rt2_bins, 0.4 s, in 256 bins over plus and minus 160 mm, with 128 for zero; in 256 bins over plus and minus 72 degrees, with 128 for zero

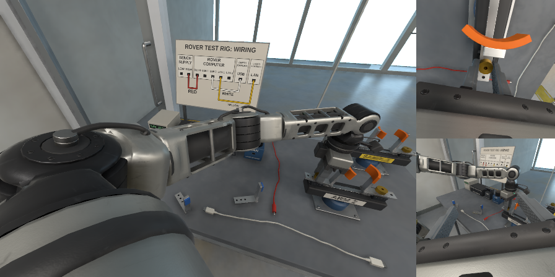R 400 -184 1150, 16 99 -7, 97 -14 20, 110. L 582 110 920, -1 0 -100, -87 -49 0, 24. Base. Head 52 38. Camera 93 68 1329, 49 62 -62, 79 -62 0

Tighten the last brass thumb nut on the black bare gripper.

0 128 128 128 128 128 128 0 128 128 128 128 128 50 254 128 128 128 128 128
